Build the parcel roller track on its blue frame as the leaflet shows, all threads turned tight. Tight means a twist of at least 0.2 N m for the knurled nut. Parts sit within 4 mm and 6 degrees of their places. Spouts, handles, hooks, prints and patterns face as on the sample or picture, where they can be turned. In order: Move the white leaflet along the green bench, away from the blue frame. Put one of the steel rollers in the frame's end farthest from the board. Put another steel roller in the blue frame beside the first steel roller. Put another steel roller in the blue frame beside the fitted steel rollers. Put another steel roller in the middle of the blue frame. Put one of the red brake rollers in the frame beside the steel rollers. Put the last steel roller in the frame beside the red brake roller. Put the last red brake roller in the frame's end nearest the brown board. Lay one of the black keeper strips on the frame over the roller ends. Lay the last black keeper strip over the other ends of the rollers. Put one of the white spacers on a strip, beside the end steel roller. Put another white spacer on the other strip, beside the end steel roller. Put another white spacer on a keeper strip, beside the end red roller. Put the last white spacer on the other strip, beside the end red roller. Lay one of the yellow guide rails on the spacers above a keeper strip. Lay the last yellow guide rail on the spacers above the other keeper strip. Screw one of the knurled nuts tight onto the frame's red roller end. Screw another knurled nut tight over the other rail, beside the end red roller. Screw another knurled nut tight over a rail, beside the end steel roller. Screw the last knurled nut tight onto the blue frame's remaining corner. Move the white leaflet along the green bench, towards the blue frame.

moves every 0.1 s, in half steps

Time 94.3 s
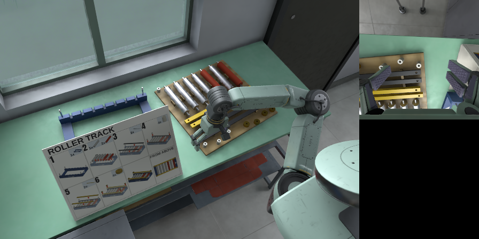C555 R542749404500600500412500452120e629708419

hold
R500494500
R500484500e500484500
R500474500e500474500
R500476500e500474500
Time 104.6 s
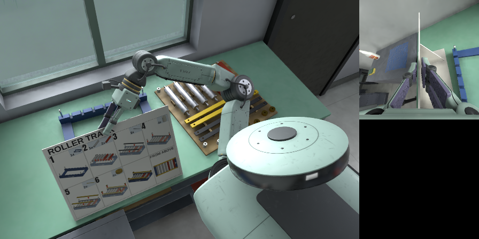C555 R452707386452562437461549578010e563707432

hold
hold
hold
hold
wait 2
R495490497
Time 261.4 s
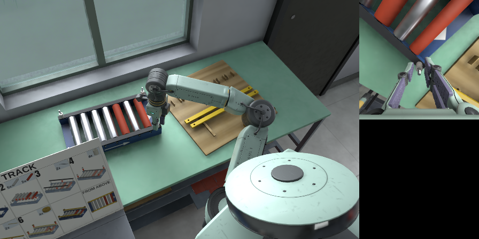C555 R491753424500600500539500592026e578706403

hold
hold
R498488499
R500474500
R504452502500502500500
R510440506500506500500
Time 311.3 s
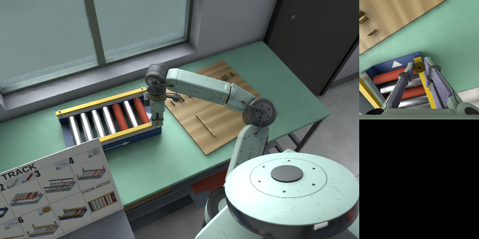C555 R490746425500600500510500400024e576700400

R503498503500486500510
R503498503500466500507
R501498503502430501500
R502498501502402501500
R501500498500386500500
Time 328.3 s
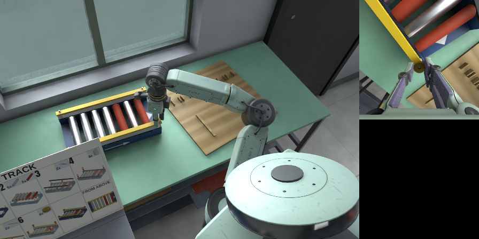C555 R491746424500600499519501598024e577703402

R500498504501612498500e499494497
R500498504501610498500e499502502
R500498504501610498500e500500500
R500498504502610501500e500500500
R502498505500612500500e501498498
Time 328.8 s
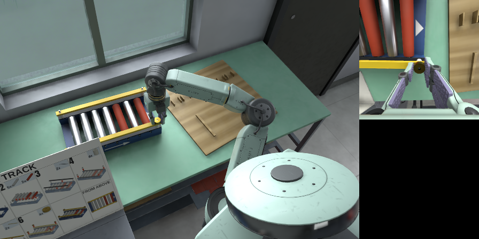C555 R491746425500600500595500531024e576702402

R503498503500612500500e502502501
R502498501501610498500e498496499
R502498501501610498500e497500501
R500498500500606500500e498500499
R500498500500570500500
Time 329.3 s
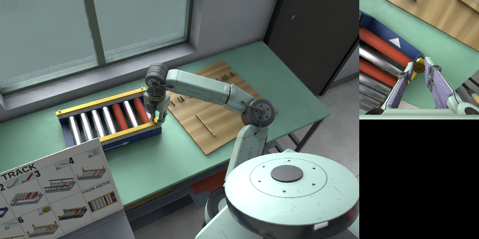C555 R491746425500600500582500443025e577703402

R501498503500530500500
hold
hold
R500498500500546500500e499502502
R500498500500590500500e500498500
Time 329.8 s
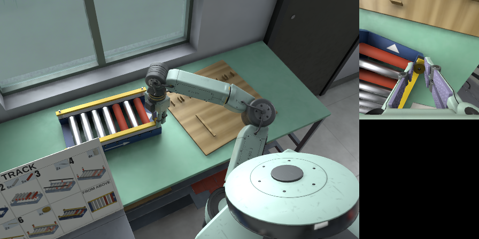C555 R491746425500600500565500424025e577702402

R500496500500614500500
R497498501500610500500
R501498503500574500500
R501498503500532500500
R499498502
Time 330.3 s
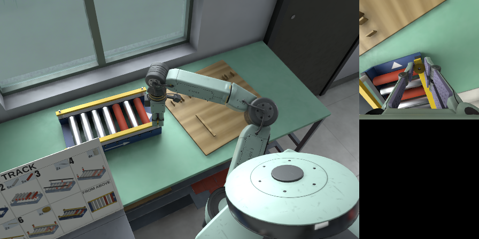C555 R491746425500600499509499400024e577697399

hold
R499498502502500501512
R499498502502504501500
R499496502502506501500
R498494499500506500500
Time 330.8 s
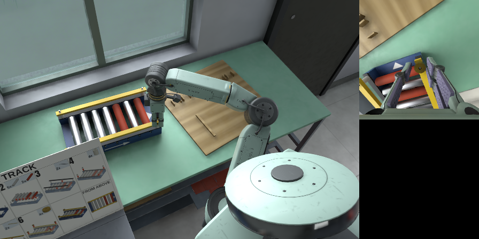C555 R491746425500600500506500400036e577696398

R498494499499494502500
R500498500499454502500e501524513
R502500501500412500500
R500502500500388500500
R500500500500382500500
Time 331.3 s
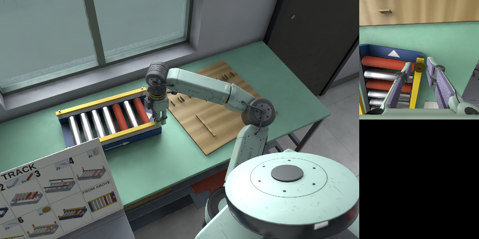C555 R491745425500600500562500422036e577702402

R500500500500380500500
R500500500502382501500e491544522
R498500499502380501500
R500500500500382500500e498512506
R500500500500382500500e498496499
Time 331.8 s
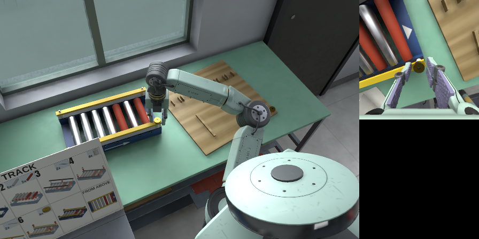C555 R491745425500600500599500514036e575711406

R500500500500382500500e502490496
R500502500502382501500
R500498500502392501500e501496498
R500490500500430500500e500484494
R503476499500470500500e499478491
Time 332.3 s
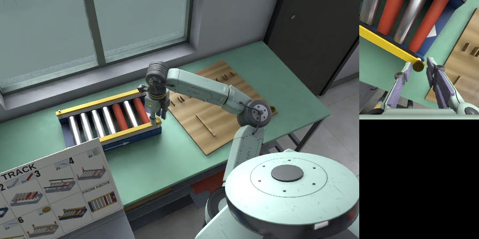C555 R491744425500600500556500583036e575710406

R516470502500486500500
R534468506500484500500
R567478510500476500500
R594490513500470500500e575494464
R611500515500468500500e590500455
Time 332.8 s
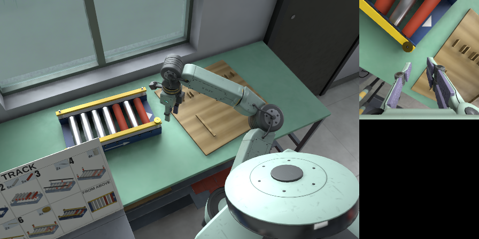C555 R506739427500600500538500592036e585708401

R613504514500470500500e589498448
R613510514498470499500e586504444
R613510514498468499500e577498439
R615512515501464498500e573502437
R612512516501464498500e565500436
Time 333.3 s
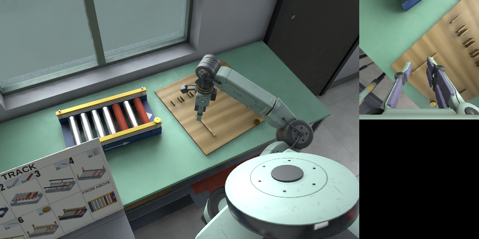C555 R533741431499600500513500599036e606709386

R612512516501464498500e558502437
R615512515500464500500e554512442
R613510514500464500500e546504441
R615512515500464500500e543510444
R612512516501464498500e534500445
